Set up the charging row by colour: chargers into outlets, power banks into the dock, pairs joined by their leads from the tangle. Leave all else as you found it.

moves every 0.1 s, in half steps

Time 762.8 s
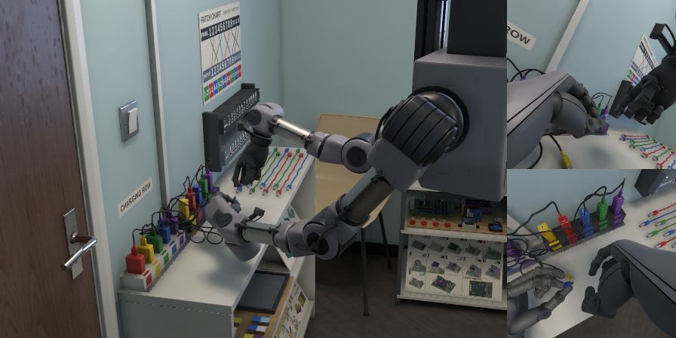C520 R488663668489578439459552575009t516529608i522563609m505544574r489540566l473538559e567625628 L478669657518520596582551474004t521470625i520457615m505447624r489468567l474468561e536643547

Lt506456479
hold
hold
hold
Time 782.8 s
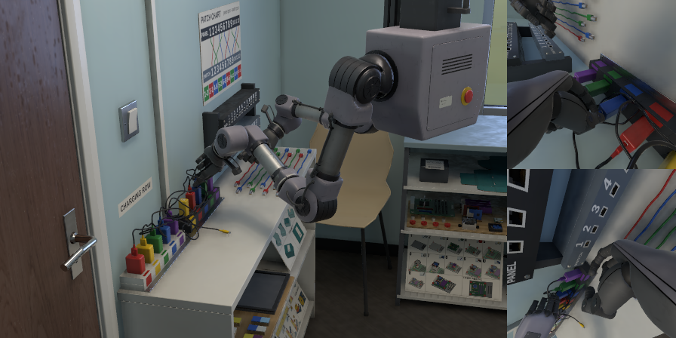C520 R487662741446508416453580538009t516529608i522563609m505544574r489540566l473538559e584626715 L451667695422563502477474406000t524462624i521448619m505454618r489468567l474468561e536658622

hold
Lm500501500
L503522493m500502500
L503526493m500503499
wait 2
L501518494m500500499
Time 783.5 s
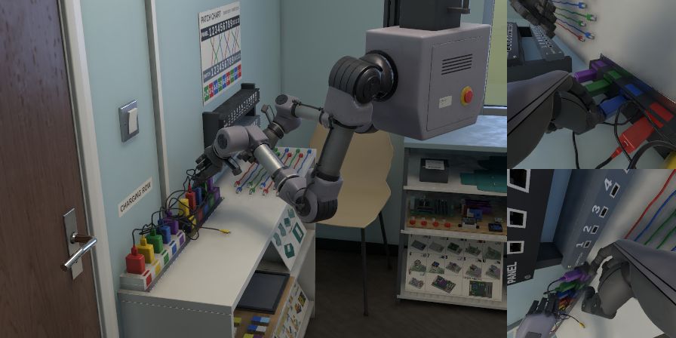C520 R487661741446508416453580538009t516529608i522563609m505544574r489540566l473538559e584626715 L451667695422563502477475406000t524462624i521449619m505454618r489468567l474468561e536658622

L501512497499500498500
L501508497m500501499
L500502500500500500500
Lm500503499
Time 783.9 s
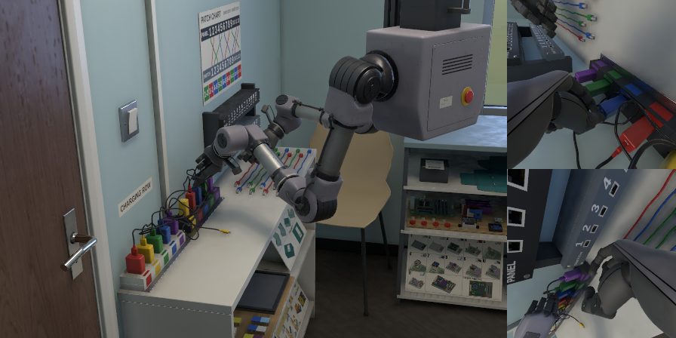C520 R487662741446508416453580538009t516529608i522563609m505544574r489540566l473538559e584626715 L451667695422563502477474406000t524462624i521448620m505453618r489468567l474468561e536658623

L500502500
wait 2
Lt497502499i501488502m500482506
Lt495518499i501488500
Lt494521498i501489499m500482505
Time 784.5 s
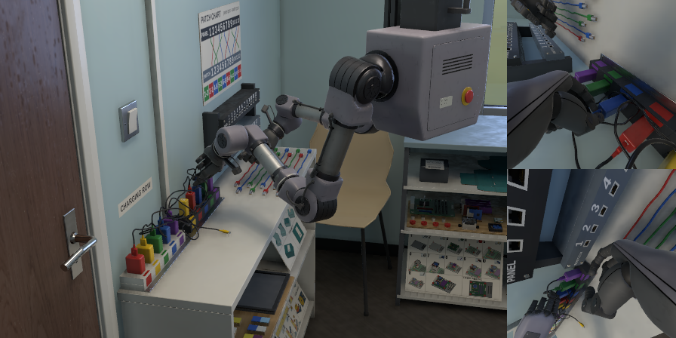C520 R487662741446508416453580538009t516529608i522563609m505544574r489540566l473538559e584626715 L451667695422563502477474406010t522465623i522441620m505440623r489468567l474468561e536658623

Lt496519499i501485500m500491502
Lt499500501i501482502m500498500
Lt501491502i501490503m500502500
Lt502489502i500503502m500505499
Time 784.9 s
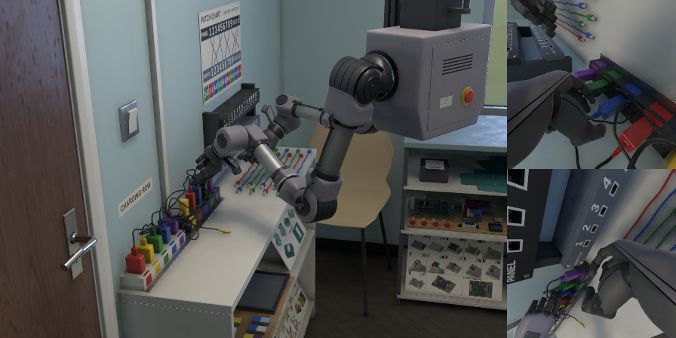C520 R487662741446508416453580538009t516529608i522563609m505544574r489540566l473538559e584626715 L451667695422563502477475406033t519477624i523424621m505434625r489468567l474468561e536658623

Li499512502m500503500
Lt500497500i499512501m500501500
Lt499500500i500505501m500498501
Li500500501
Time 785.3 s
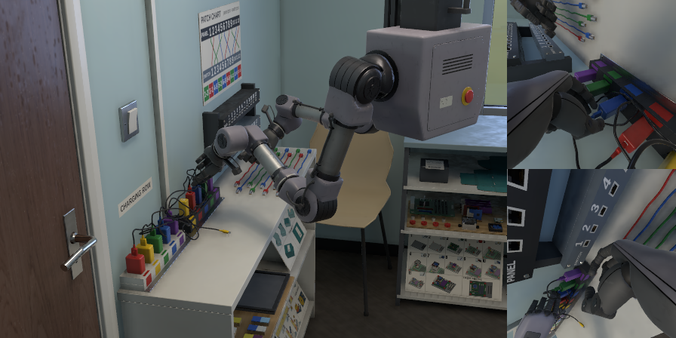C520 R487662741446508416453580538009t516529608i522563609m505544574r489540566l473538559e584626715 L451667695422563502477474406019t520470624i522436623m505437624r489468567l474468561e536658623

Lt500501500m500498501
Li500499501
L503498501t500501500i500499501m500499500
L509492499
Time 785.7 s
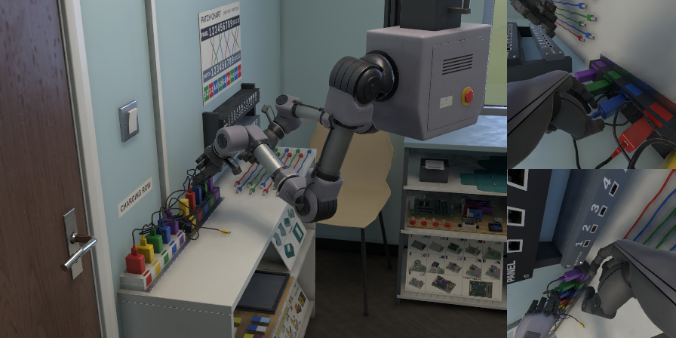C520 R487662741446508416453580538009t516529608i522563609m505544574r489540566l473538559e584626715 L451667695422563502477474406022t520471624i522434625m505435625r489468567l474468561e536658623

L519484500
L528478499
L532474499
L532476499
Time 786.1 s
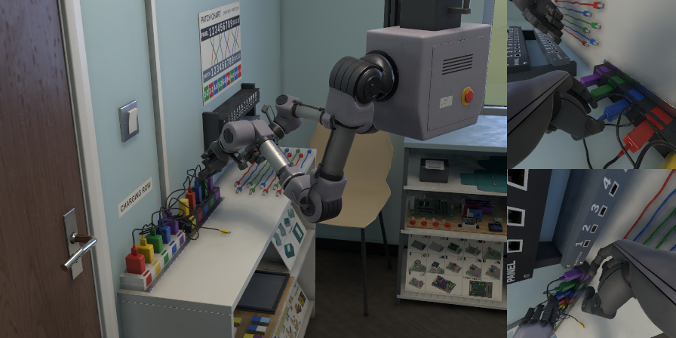C520 R487662741446508416453580538009t516529608i522563609m505544574r489540566l473538559e584626715 L456662695422563502477475406023t520472624i522434625m505434625r489468567l474468561e540658625

L523482500
L513490501
hold
hold
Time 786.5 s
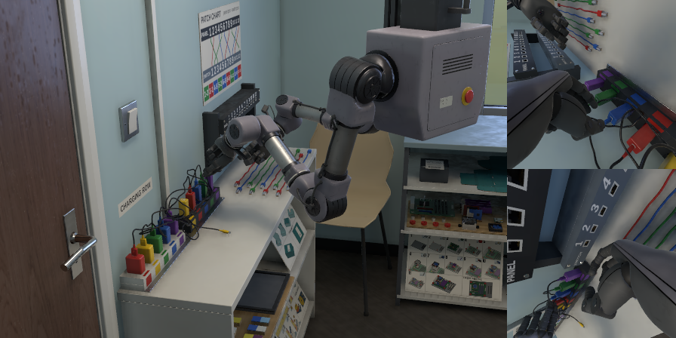C520 R487662741446508416453580538009t516529608i522563609m505544574r489540566l473538559e584626715 L460660695422563502477475406023t520472624i522434625m505434625r489468567l474468561e543659627

hold
hold
R517510513504502491500 L523490488
R536518527510504482500 L548480479502500499500
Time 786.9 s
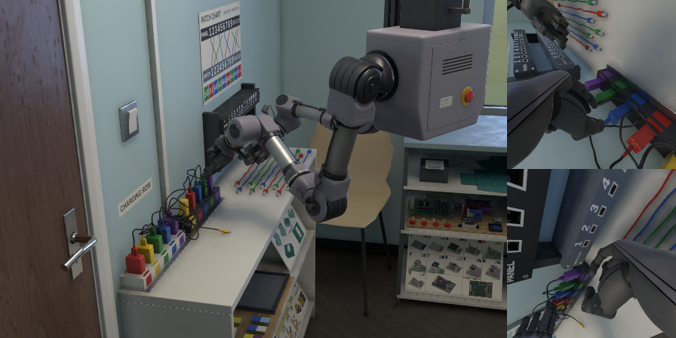C520 R488662742446510416455581539009t516529608i522563609m505544574r489540566l473538559e585627715 L461659694422563502477474406023t520472624i522434625m505434625r489468567l474468561e544659627

R557524538516506473500 L566482489504502488500
R565524544519508469500 L568490507507502477500
R568520547518512468500 L557492523509504469500
R568516547516514469500 L549494533509506466500
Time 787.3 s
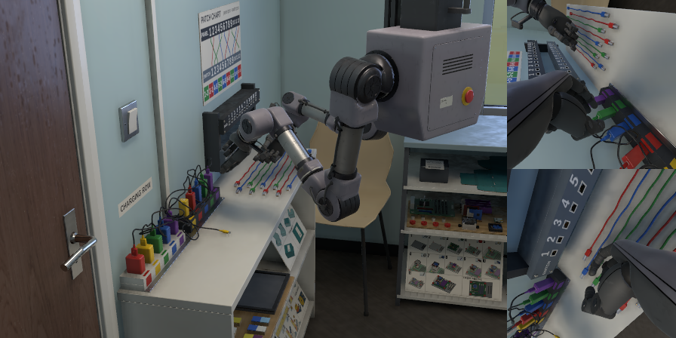C520 R501668751445531422475582551009t516529608i522563609m505544574r489540566l473538559e588632713 L475657694432573506472482406023t520472624i522434625m505434625r489468567l474468561e551659630

R570518543515516467500 L548494536508506464500
R573516544516518466500 L549494537507508462500
R573516541518518468500 L551492539507510462500
R569512539516518469500 L548492538506510465500
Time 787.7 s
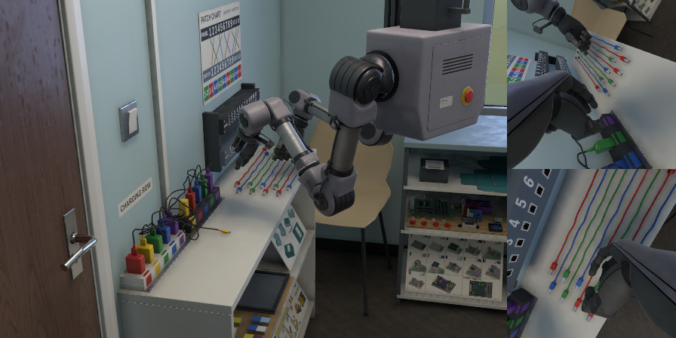C520 R516672761446553435501578562009t516529608i522563609m505544574r489540566l473538559e591636711 L486656703453587514464496407023t520472624i522434625m505434625r489468567l474468561e549658636

R570512536514520470500 L549492537506510465500
R570510536514520470500 L549494537506510465500
R569512535513518468500 L548494536506508465500
R566510534515518467500 L548492536507508462500
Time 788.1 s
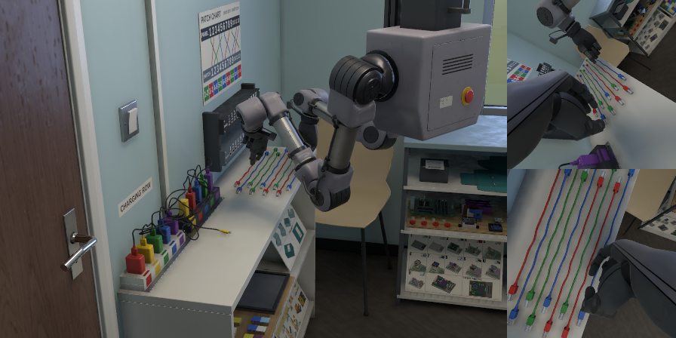C520 R531675769451570448527569568009t516529608i522563609m505544574r489540566l473538559e594638710 L498655711478595521459510409023t520472624i522434625m505434625r489468567l474468561e547656640

R565508532515518467500 L548492536507510462500
R564508531515518467500 L547494534506510465500
R563506529515516467500 L548492531505508466500
R559504527516514469500 L546490528505506466500
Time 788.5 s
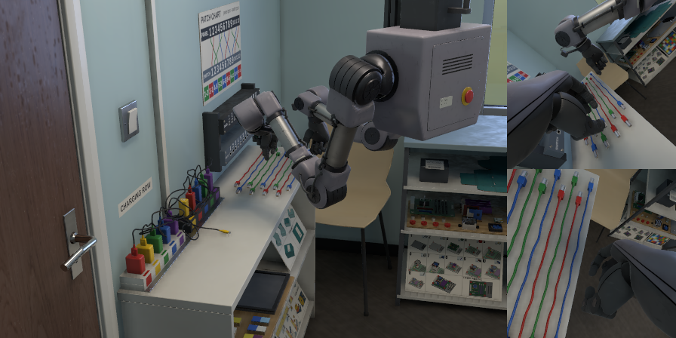C520 R545677776464585462550552569009t516529608i522563609m505544574r489540566l473538559e595639710 L509653718504597525457524413023t520472624i522434625m505434625r489468567l474468561e545655642

R552500522513512473500 L538490523504506469500
R540498515511510479500 L528492515502506477500
R521498508506506487500 L515496509501504487500
R507500503
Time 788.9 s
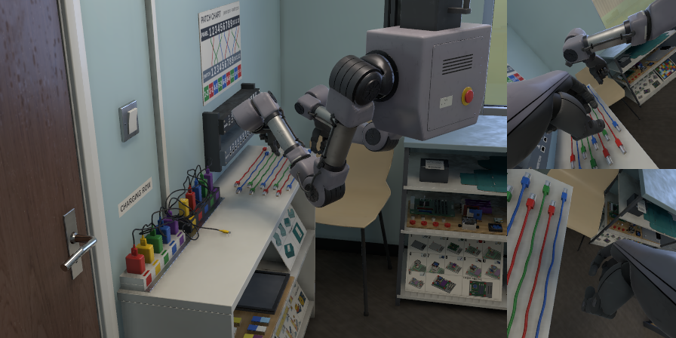C520 R554677780475593472562538569009t516529608i522563609m505544574r489540566l473538559e595639710 L516651722521594526459533415023t520472624i522434625m505434625r489468567l474468561e544654643

L500500500
hold
B499501501
B497504506
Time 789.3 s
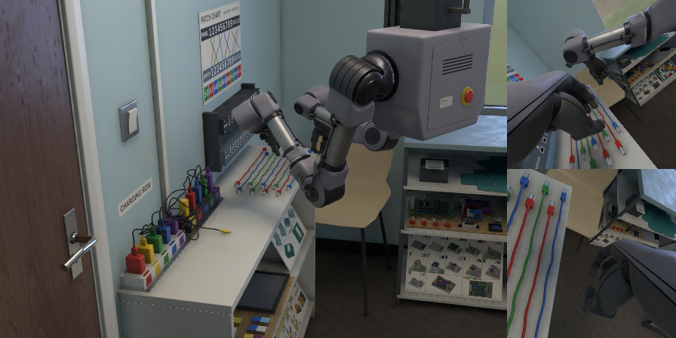C520 R554677780475593472562538569009t516529608i522563609m505544574r489540566l473538559e595639710 L516651722521594527459533415023t520472624i522434625m505434625r489468567l474468561e544655642

B493510517
B488517529
B483525542
B478531552
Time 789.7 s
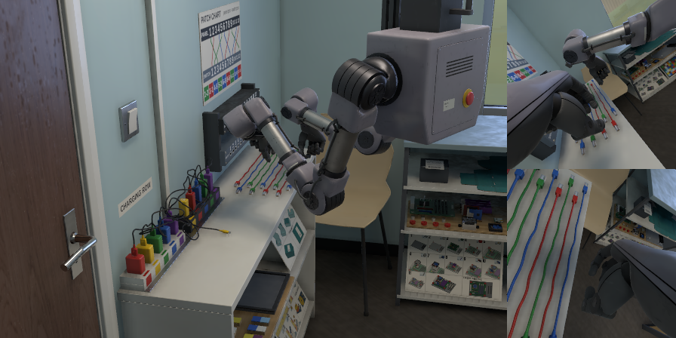C520 R538677765478593469555538574009t516529608i522563609m505544574r489540566l473538559e587639701 L506651703519594529467534412023t520472624i522434625m505434625r489468567l474468561e541655630

B473536562
B470540570
B468542574
B466545578
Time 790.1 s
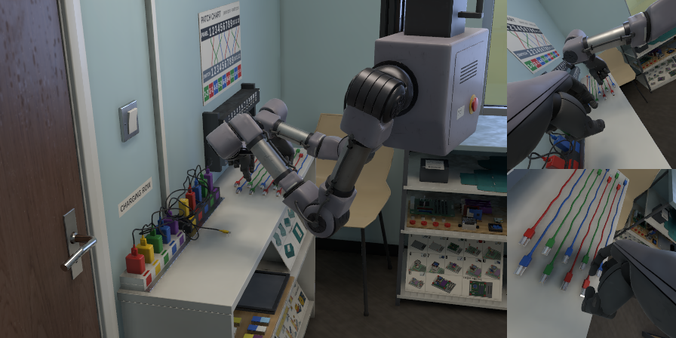C520 R508677727485593466539538584009t516529608i522563609m505544574r489540566l473538559e571639676 L490651659512594532486534407023t520472624i522434625m505434625r489468567l474468561e540655597

B465545578
B465545579
B466543577
B469541572
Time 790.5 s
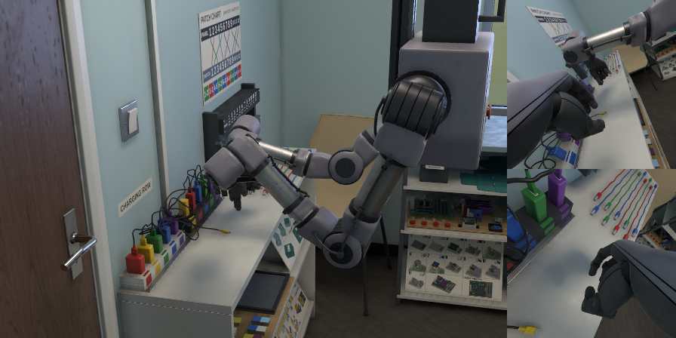C520 R487677678494593463519538591009t516529608i522563609m505544574r489540566l473538559e559639643 L484651609505594534508534406023t520472624i522434625m505434625r489468567l474468561e547655559

B472537565
B476532556
B480527547
B486521535
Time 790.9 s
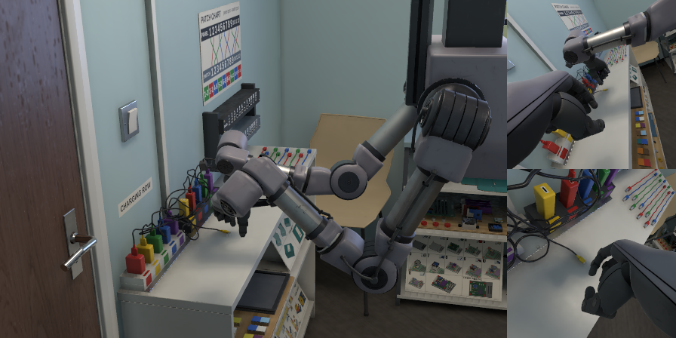C520 R479677643499593463504537593009t516529608i522563609m505544574r489540566l473538559e555639617 L487651574499594534523534409023t520472624i522434625m505434625r489468567l474468561e558655532

B491514524
B496506510
hold
hold
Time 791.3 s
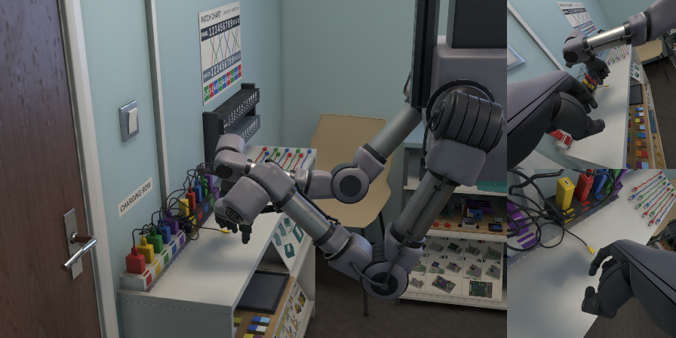C520 R478677636500593463501537593009t516529608i522563609m505544574r489540566l473538559e555639611 L488651567498594534525534409023t520472624i522434625m505434625r489468567l474468561e561655526

hold
hold
hold
hold
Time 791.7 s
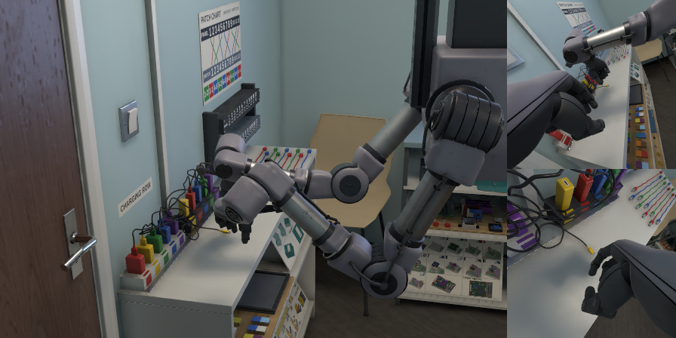C520 R478677637500593462501538593009t516529608i522563609m505544574r489540566l473538559e555639611 L488651568498594534525533409023t520472624i522434625m505434625r489468567l474468561e561655526

R499504513506504499500 L478500514504502495500
R496508528515510498500 L452502525508504490500
R493510542522514498500 L431500536513504487500
R494512546527516497500 L420500541514504484500
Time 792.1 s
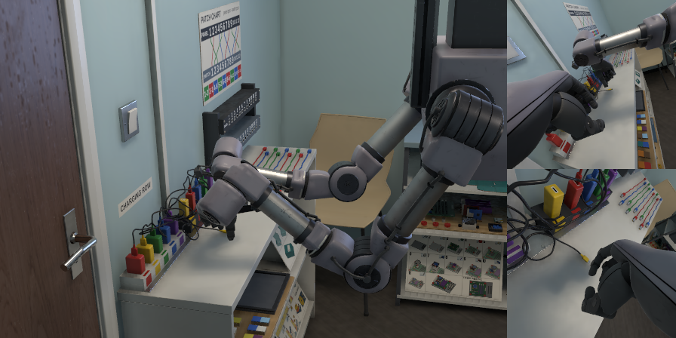C520 R477679643499596473509527596009t516529608i522563609m505544574r489540566l473538559e554639612 L478651574507591540526537411023t520472624i522434625m505434625r489468567l474468561e553651526

R495512548528514496500 L416500543514504482500
R494512551531514497500 L412498544517504482500
R494514551531512497500 L413496543517502482500
R495522545528510499500 L420496541515502483500
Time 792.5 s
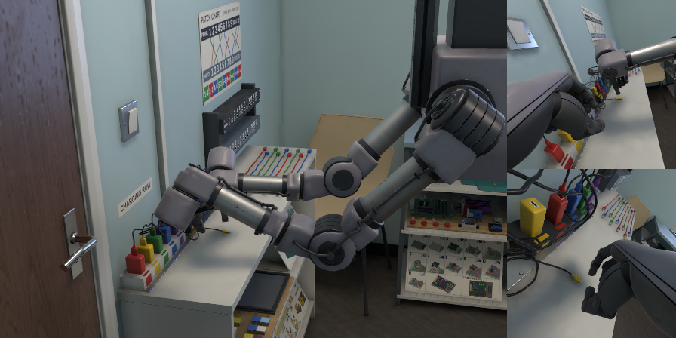C520 R476682655500600495519505598009t516529608i522563609m505544574r489540566l473538559e551637615 L460651583521584550529544415023t520472624i522434625m505434625r489468567l474468561e535639528

R497534533522508501500 L431494536514500484500
R499540517512504500500 L446492527511498488500
R501530506 L471496514507498493500
L489498505
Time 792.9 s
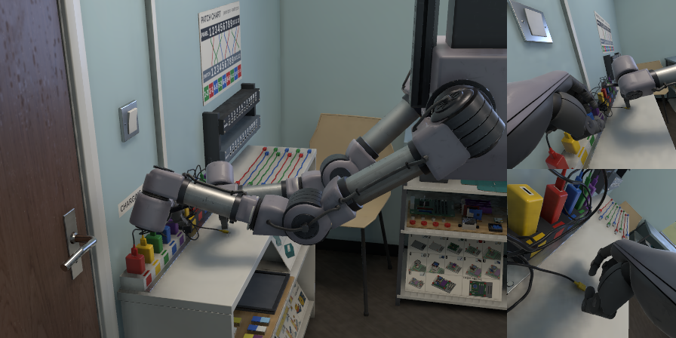C520 R475689658500600503521497598009t516529608i522563609m505544574r489540566l473538559e550635617 L451649588527578556532547418023t520472624i522434625m505434625r489468567l474468561e523624529

R500502500
hold
hold
hold
L501500502
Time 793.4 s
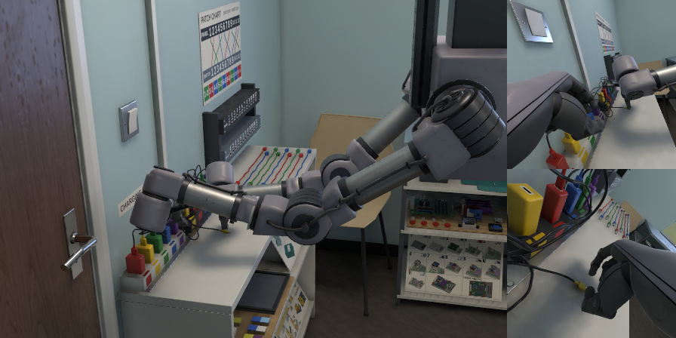C520 R475689658500600503521497598009t516529608i522563609m505544574r489540566l473538559e550635617 L451649588527579556532547418023t520472624i522434625m505434625r489468567l474468561e523624529

hold
hold
hold
R500514500501500502500
R500528500
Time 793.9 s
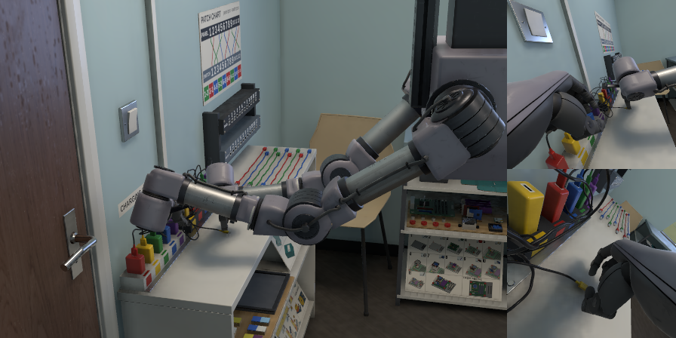C520 R475691658500600503521497598009t516529608i522563609m505544574r489540566l473538559e550636617 L451649588527579556532547418023t520472624i522434625m505434625r489468567l474468561e523625529

R502530499
R499520498
R499514498 L498500501
R500510500
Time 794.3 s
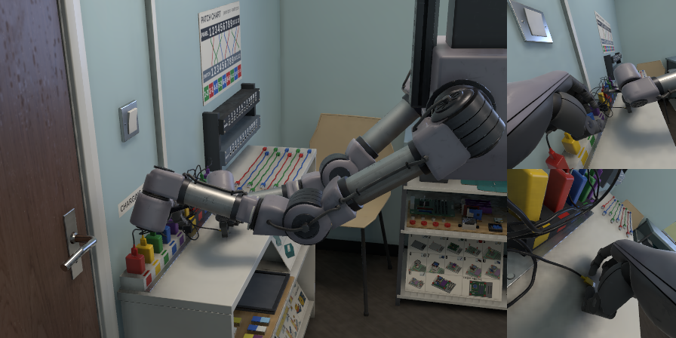C520 R475695658500600503521497598009t516529608i522563609m505544574r489540566l473538559e550635617 L451649588527579556532547418023t520472624i522434625m505434625r489468567l474468561e523624529

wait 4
R501502502
hold
Rt500500501
hold
hold
Rt500503500i500497500
